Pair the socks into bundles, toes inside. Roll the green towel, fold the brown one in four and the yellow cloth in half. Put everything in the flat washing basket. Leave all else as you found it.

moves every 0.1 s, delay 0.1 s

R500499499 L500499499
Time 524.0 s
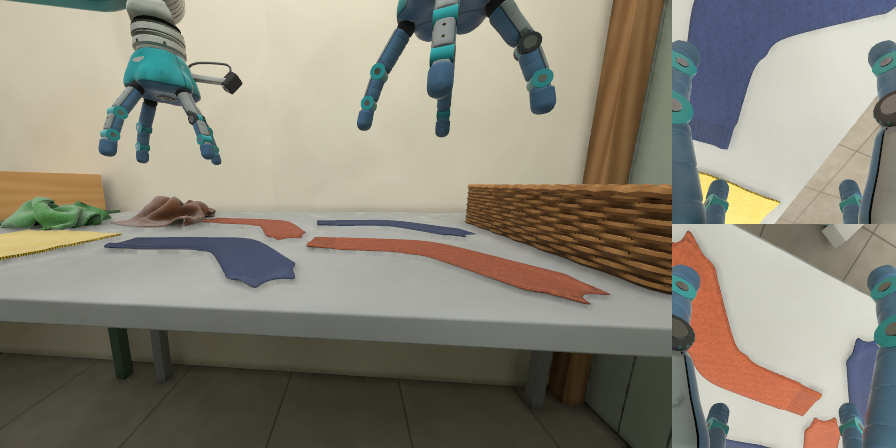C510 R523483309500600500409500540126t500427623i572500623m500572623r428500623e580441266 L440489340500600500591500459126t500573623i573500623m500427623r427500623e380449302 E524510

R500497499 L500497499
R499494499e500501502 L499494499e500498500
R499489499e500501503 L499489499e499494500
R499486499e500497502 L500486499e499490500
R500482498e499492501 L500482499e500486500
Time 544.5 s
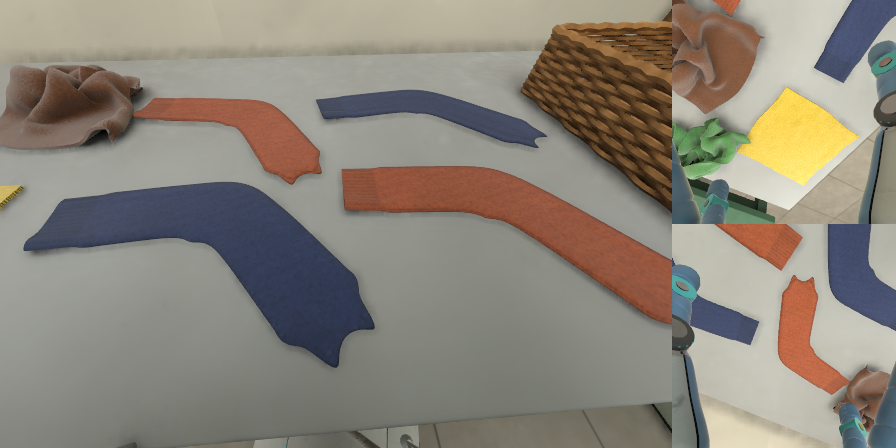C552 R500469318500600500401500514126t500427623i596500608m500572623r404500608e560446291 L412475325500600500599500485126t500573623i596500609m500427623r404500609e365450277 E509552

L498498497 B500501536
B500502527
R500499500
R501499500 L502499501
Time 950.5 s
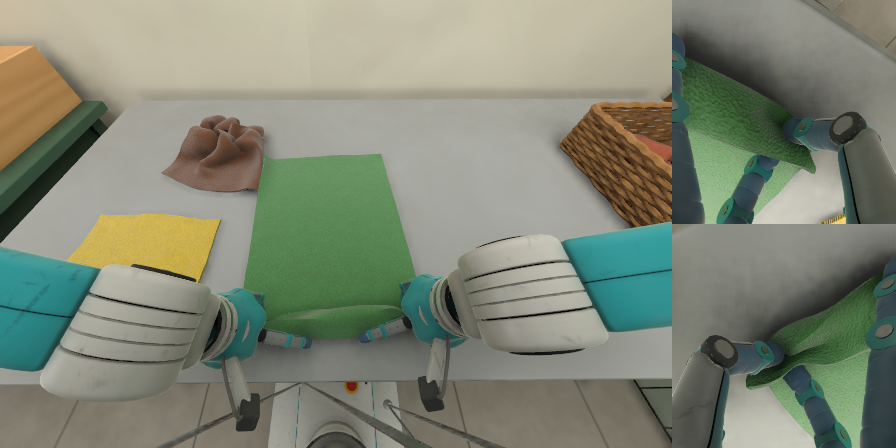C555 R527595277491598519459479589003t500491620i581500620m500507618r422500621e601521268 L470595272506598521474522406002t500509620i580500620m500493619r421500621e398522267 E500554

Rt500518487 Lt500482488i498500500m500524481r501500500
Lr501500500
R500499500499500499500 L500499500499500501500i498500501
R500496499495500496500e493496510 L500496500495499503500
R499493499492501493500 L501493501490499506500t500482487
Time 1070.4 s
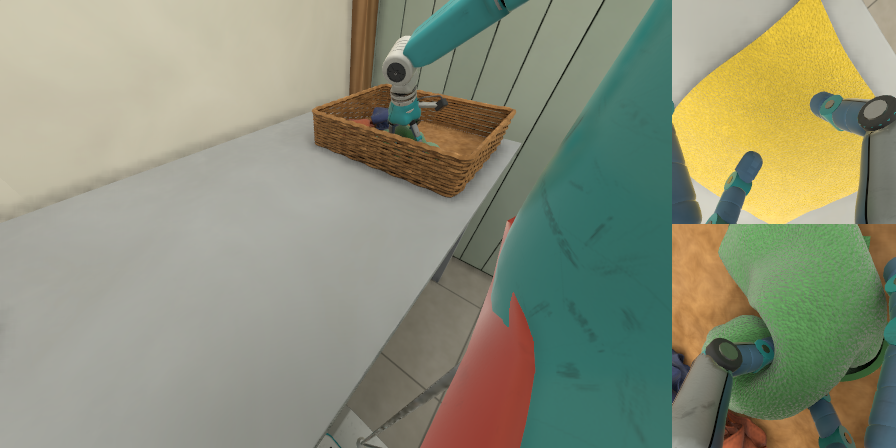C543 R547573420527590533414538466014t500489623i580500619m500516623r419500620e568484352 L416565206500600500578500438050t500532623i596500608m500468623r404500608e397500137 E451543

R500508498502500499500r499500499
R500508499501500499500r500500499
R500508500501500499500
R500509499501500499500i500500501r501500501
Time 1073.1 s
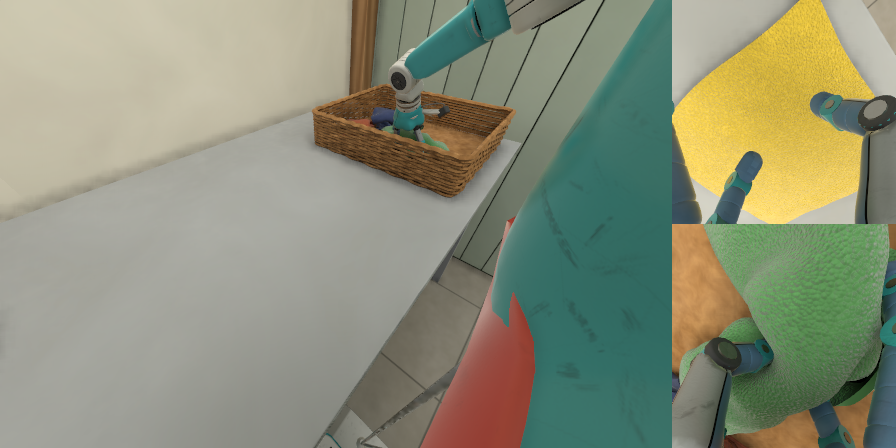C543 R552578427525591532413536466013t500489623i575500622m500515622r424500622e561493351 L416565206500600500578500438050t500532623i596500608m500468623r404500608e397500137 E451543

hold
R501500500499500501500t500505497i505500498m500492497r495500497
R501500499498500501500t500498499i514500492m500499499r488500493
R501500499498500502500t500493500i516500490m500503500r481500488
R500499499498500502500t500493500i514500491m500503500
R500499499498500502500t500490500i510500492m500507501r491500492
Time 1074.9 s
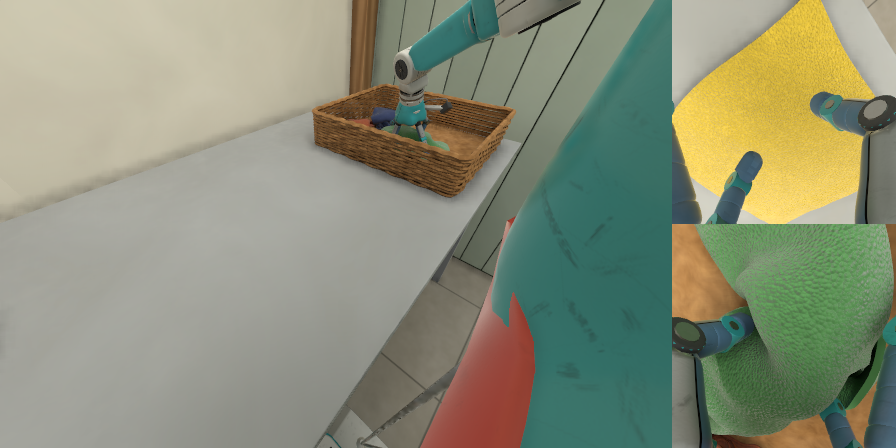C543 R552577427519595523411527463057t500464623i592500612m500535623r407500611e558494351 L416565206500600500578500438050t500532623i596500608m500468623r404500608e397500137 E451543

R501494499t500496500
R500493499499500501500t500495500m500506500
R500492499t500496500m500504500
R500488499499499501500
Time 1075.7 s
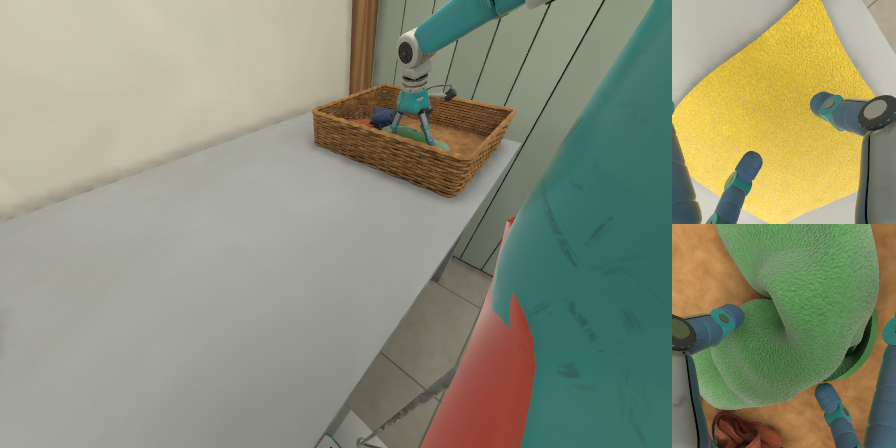C543 R552569426517596521411524461071t500457623i592500612m500542623r407500611e565486352 L416565206500600500578500438050t500532623i596500608m500468623r404500608e397500137 E451543

R499465495498498501500
R499465495498497500500
R499467494499499500500t500501500m500499500r497500497
R500471491500506502500i503500497
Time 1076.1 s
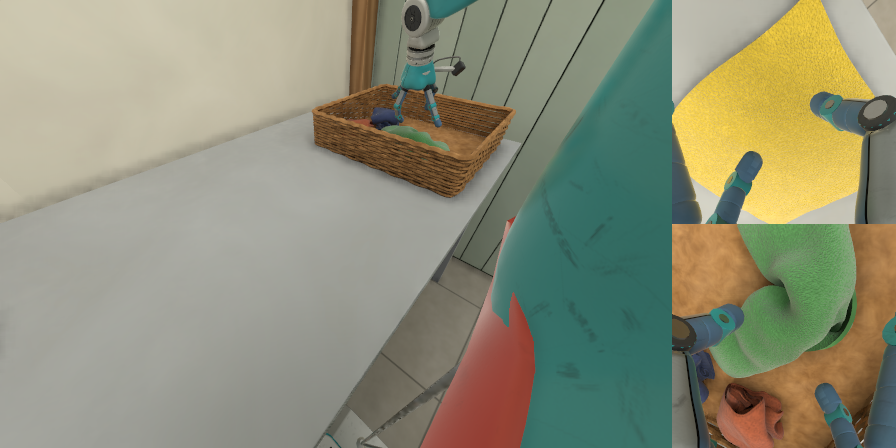C543 R551553423516597520413523457071t500457623i592500612m500542623r407500611e574473352 L416565206500600499578500438050t500532623i596500608m500468623r404500608e397500137 E451543

R500473489500512504500i504500496
R501474485500516504500t500504499i503500497m500494499r497500498
R502475482501517504500t500503500i504500496m500497500r497500497
R503475478501516504500t500504499i504500497m500494499
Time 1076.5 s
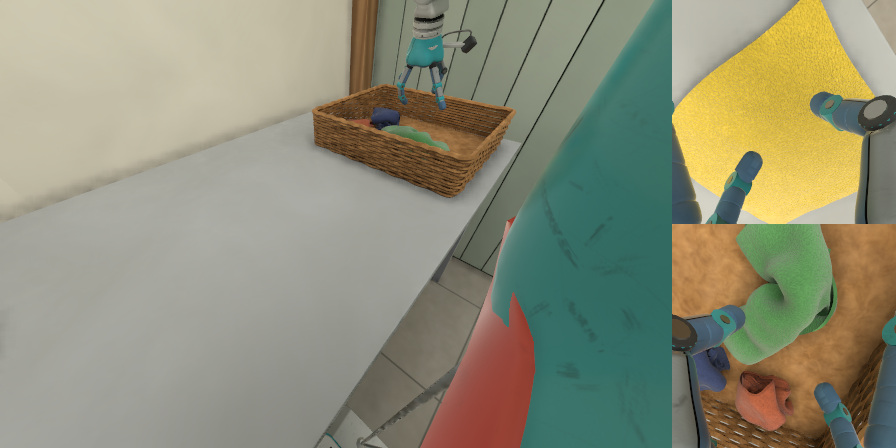C543 R551541418514597517405519474066t500460623i592500612m500539623r406500611e582465350 L416565206500600499578500438050t500532623i596500608m500468623r404500608e397500137 E451543

R504476475500516504500t500501500i504500496m500499500r498500498
R504477472500516504500t500503500i503500497m500495500r499500500
R504477469501516504500t500499501i502500498m500500501r499500499
R505477467501516504500t500503500i501500500m500495500r501500501
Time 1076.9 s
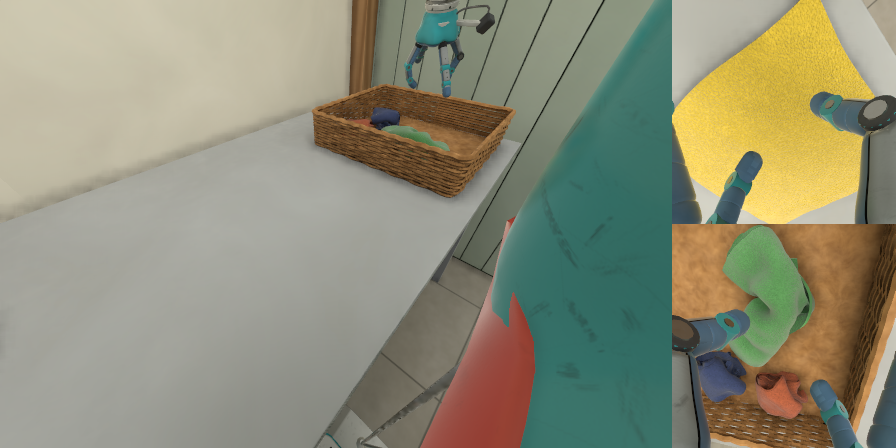C543 R552533408513598515401514495061t500462623i595500610m500536623r404500608e588458346 L416565206500600499578500438050t500532623i596500608m500468623r404500608e397500137 E451543

R505479468500515504500t500501500i501500499m500502500r499500499
R503487480500510502500t500501500
Ri501500499
Ri503500497m500501500r498500498
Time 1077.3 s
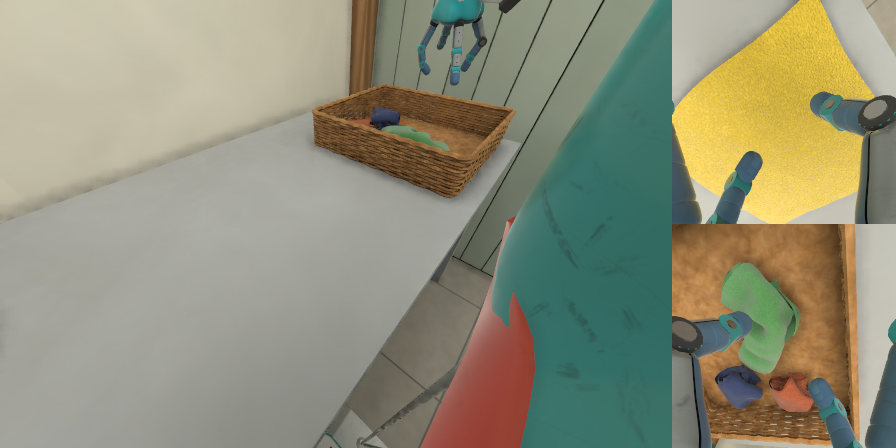C543 R554525396512598514402509516059t500464623i594500611m500536623r405500609e596449339 L416565206500600500578500438050t500532623i596500608m500468623r404500608e397500138 E451543

Ri503500497
R499499497499500501500i502500498m500499500r499500499
R489499484498502502500t500504499i501500499m500494499r501500500
R478500470498504503500t500501500i502500498m500498500r499500499
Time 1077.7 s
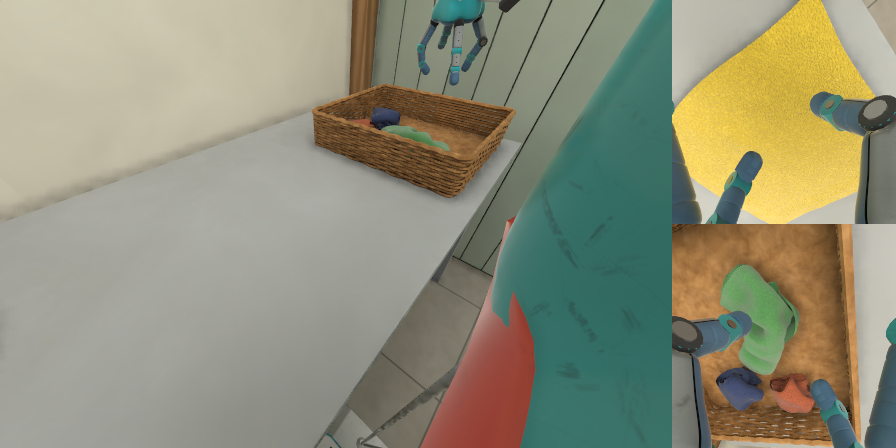C543 R554525396511598513402509515060t500464623i594500611m500537623r405500609e596449339 L416565206500600500578500438050t500532623i596500608m500468623r404500608e397500137 E451543

R473501464497506503500t500503499i502500498m500495499r499500499
R473502463497506504500t500499500i503500497m500500501r497500497
R472503463497506504500t500500501m500501501
R472504464496506504500t500499501i503500497m500501501
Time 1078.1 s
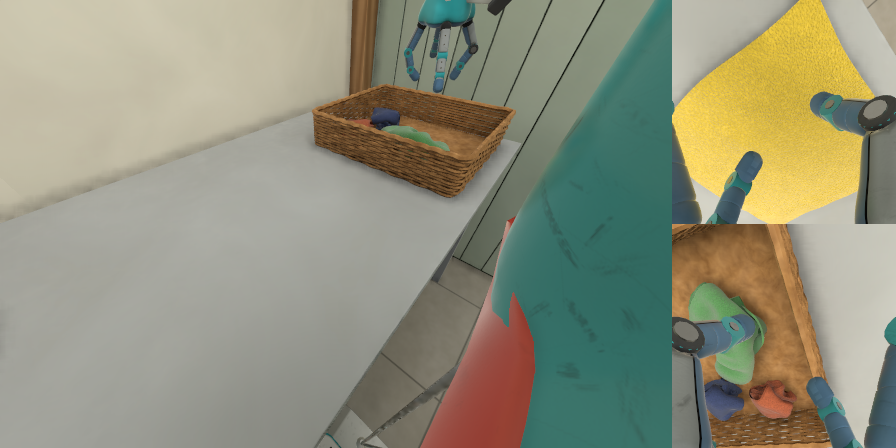C543 R542526379507599508403505524054t500466622i593500611m500533623r407500611e596448339 L416565206500600499578500438050t500532623i596500608m500468623r404500608e397500137 E451543

R472505465496505504500t500503500i502500498m500494499r498500498
R472505465496505504500t500501500i503500497m500499500r497500497
R473505466496505504500t500501500i502500498r498500498e489505508
R472506466497505503500i502500498r498500498
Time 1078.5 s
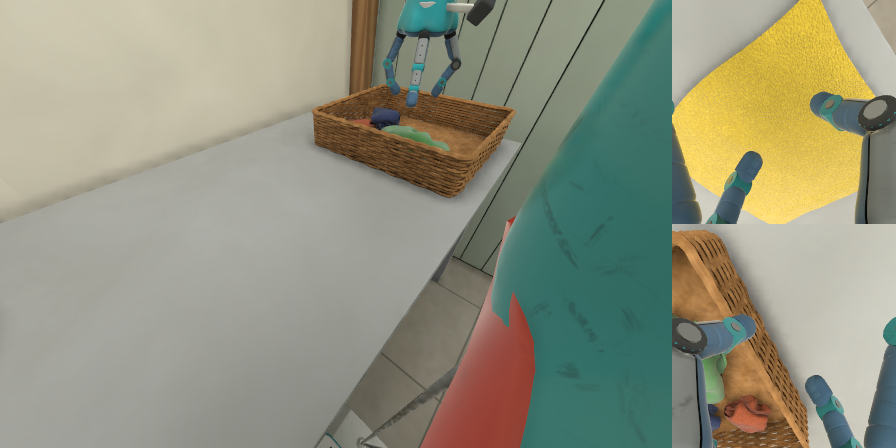C543 R529529364502600502405501531051t500467623i592500612m500531623r407500612e593451342 L416565206500600500578500438050t500532623i596500608m500468623r404500608e397500137 E451543

R472507466498505502500
R472509466499504501500t500501500i502500498r498500498
R471509468500503501500i502500498r498500498
R469510470500503500500
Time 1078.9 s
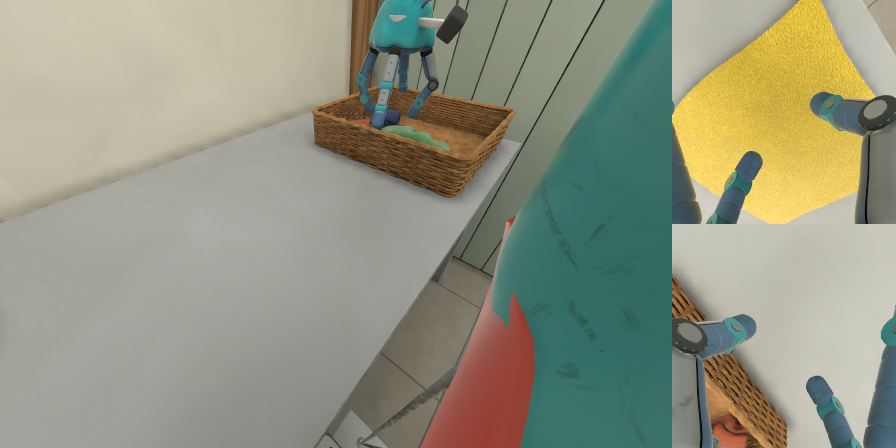C543 R519532351500600500407500537052t500467623i591500613m500532623r409500613e588455346 L416565206500600500578500438050t500532623i596500608m500468623r404500608e397500137 E451543

R468512470500503500500
R468513471500503500500i504500497m500499500r496500497
R468514472500503500500
R467515473500503500500
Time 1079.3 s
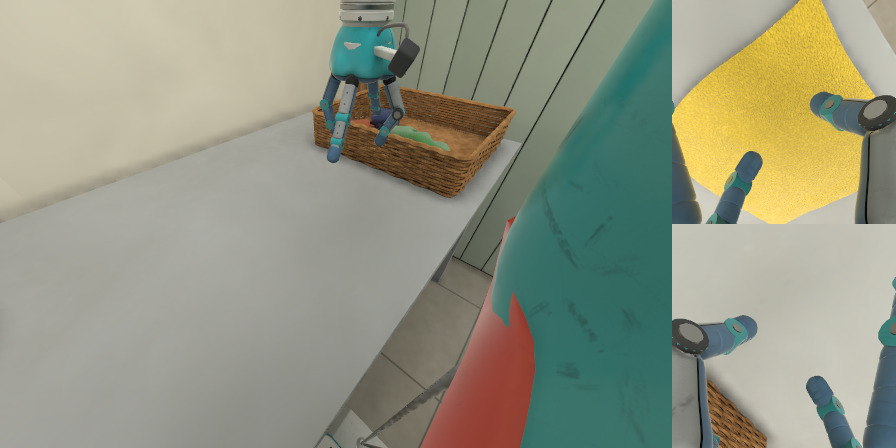C543 R503538336500600500409500542051t500468623i591500613m500532623r409500613e570468354 L416565206500600500578500438050t500532623i596500608m500468623r404500608e397500137 E451543

R466516474500503501500i503500497r497500497
R466517474500503501500i503500497r497500497
R466518475500503500500i503500497r497500497e455523499
R468518477500503500500
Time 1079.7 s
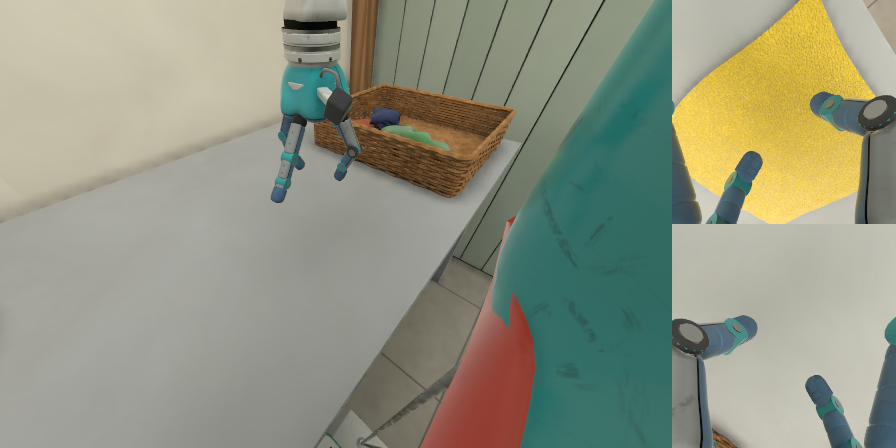C543 R491545326500600500411500545051t500468623i593500612m500532623r407500611e556477355 L416565206500600500578500438050t500532623i596500608m500468623r404500608e397500137 E451543

R480511486
hold
R501498499
hold
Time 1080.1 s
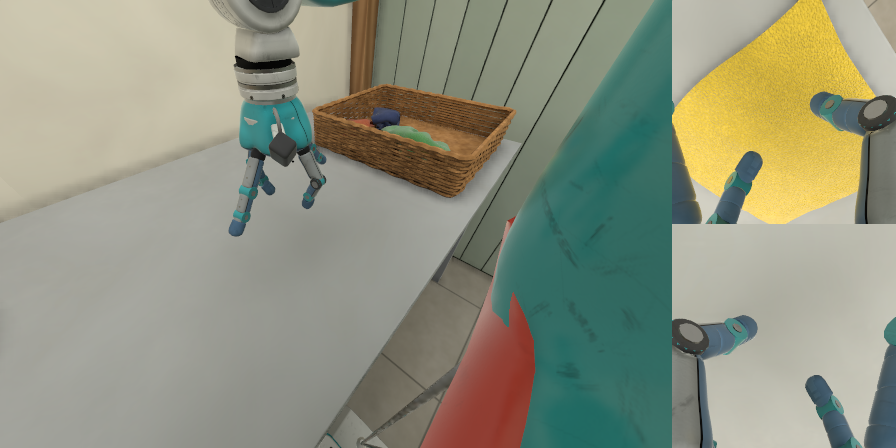C543 R481550320500600500412500548051t500468623i593500611m500532623r407500611e544482354 L416565206500600500578500438050t500532623i596500608m500468623r404500608e397500137 E451543

E502500
E516501
R501499500 E542502
E575503
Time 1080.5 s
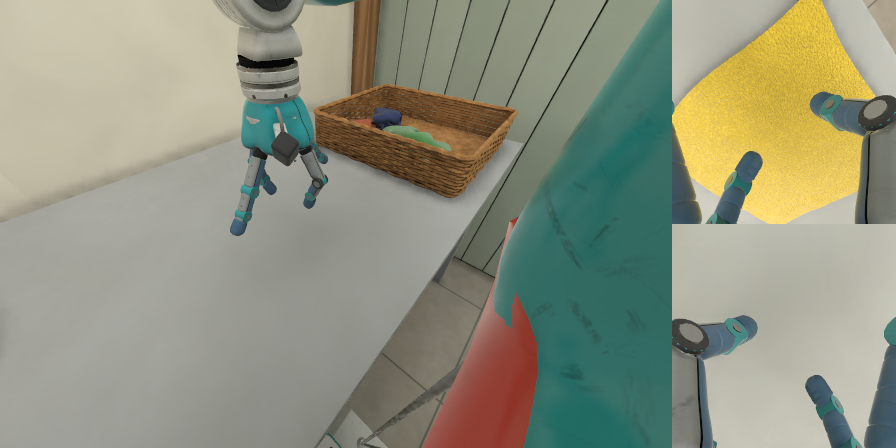C543 R485550320500600500414500551051t500468623i593500611m500532623r407500611e549482352 L415565209500600500576500435050t500532623i596500608m500468623r404500608e394500141 E453543

E607505
E631506
E644506
E644506
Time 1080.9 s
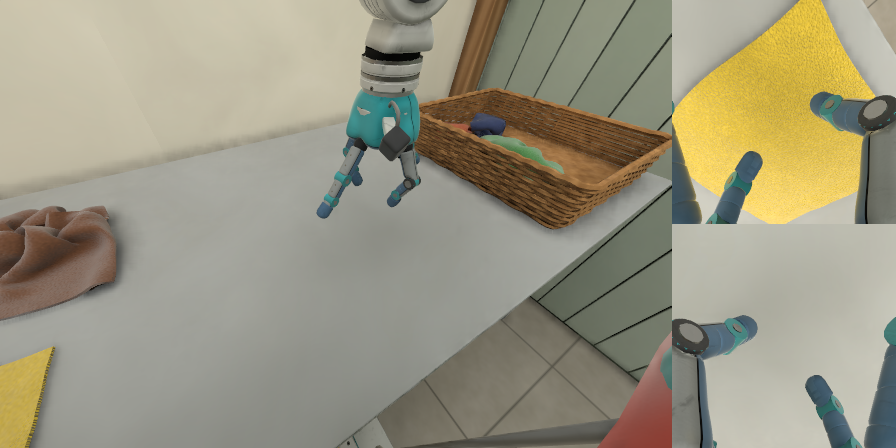C544 R519549320500600500439500579051t500468623i593500611m500532623r407500611e590482326 L413565242499600500547500412050t500532623i596500608m500468623r404500608e368500186 E475544

E633505
E610505
E578503
hold
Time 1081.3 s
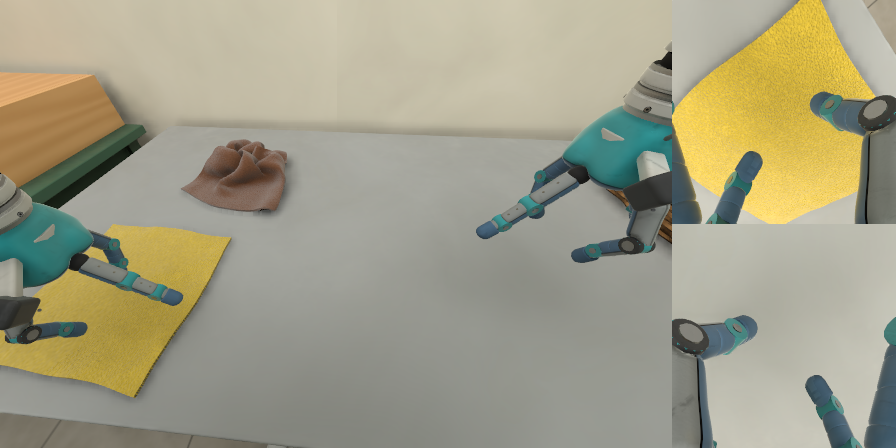C546 R565549294500600500493500600051t500468623i593500611m500532623r407500611e627482260 L434564288499600500490500401050t500532623i596500608m500468623r404500608e366499267 E509545

hold
hold
hold
hold
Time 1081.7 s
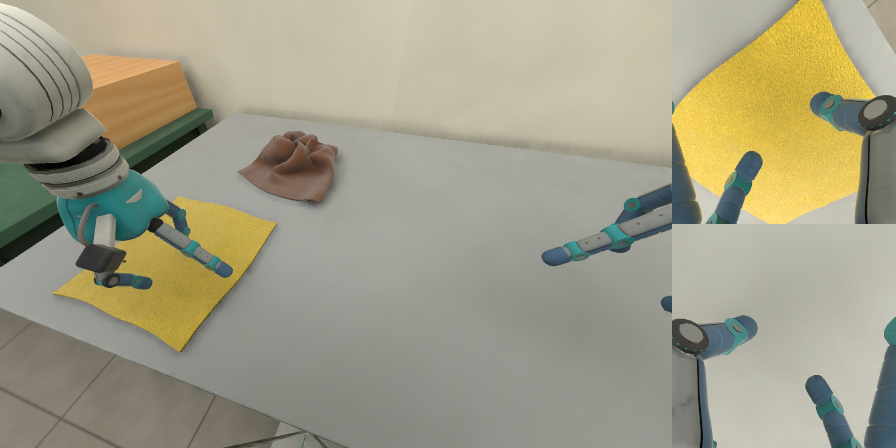C546 R574549284500600500508500600051t500468623i593500611m500532623r407500611e630481240 L443564297499600500475500403050t500532623i596500608m500468623r404500608e372499286 E517546

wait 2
L500493518500503500500
L500488537499506500500t500499500
L500487545499506500500
L500488545500506499500
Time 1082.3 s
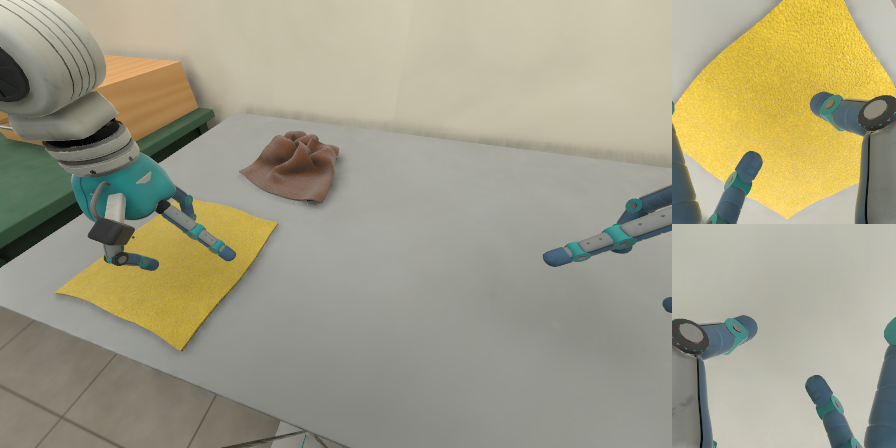C546 R574549284500600500508500600051t500468623i593500611m500532623r407500611e630481240 L443561308499600499470499405050t500531623i596500608m500468623r404500608e374495291 E517546

L500489543500507499500
L500490542500507500500m500501500
L501491542501506500500
L501493541501506500500
